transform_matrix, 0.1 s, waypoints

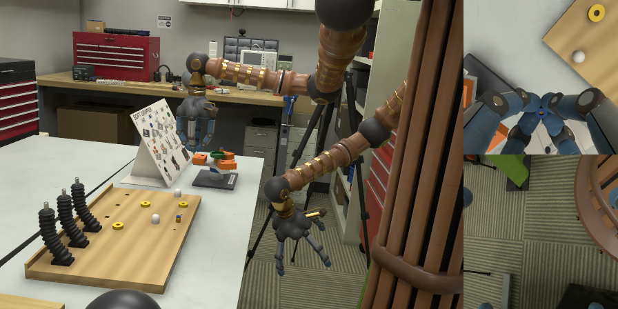R 361 17 620, 5 -52 -85, -13 84 -52, 195, tips 0 -110 179, 109 0 179, 0 109 179, -109 0 179. L 659 297 923, -1 0 -100, -79 62 1, 8, tips 0 14 178, 13 0 178, 0 -13 178, -15 0 178. Base. Camera -601 907 1311, 82 -50 -28, -50 -86 7
right matrix: -0.990 -0.133 0.046 0.361 -0.138 0.844 -0.518 0.017 0.030 -0.519 -0.854 0.620; gripper: 0.195; thumb: 0.000 -0.110 0.179; index: 0.109 0.000 0.179; middle: 0.000 0.109 0.179; ring: -0.109 0.000 0.179
left matrix: -0.619 -0.786 -0.009 0.659 -0.786 0.619 0.004 0.297 0.002 0.009 -1.000 0.923; gripper: 0.008; thumb: 0.000 0.014 0.178; index: 0.013 0.000 0.178; middle: 0.000 -0.013 0.178; ring: -0.015 0.000 0.178
base: 0.000 0.000 0.000

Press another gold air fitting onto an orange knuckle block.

right matrix: -0.990 -0.134 0.044 0.360 -0.138 0.843 -0.521 0.016 0.033 -0.521 -0.853 0.620
left matrix: -0.736 -0.677 -0.001 0.719 -0.677 0.736 0.000 0.256 0.001 0.001 -1.000 0.940; gripper: 0.000; thumb: 0.000 0.003 0.172; index: -0.005 0.000 0.167; middle: 0.000 0.004 0.168; ring: 0.002 -0.001 0.168
base: 0.000 -0.001 -0.001
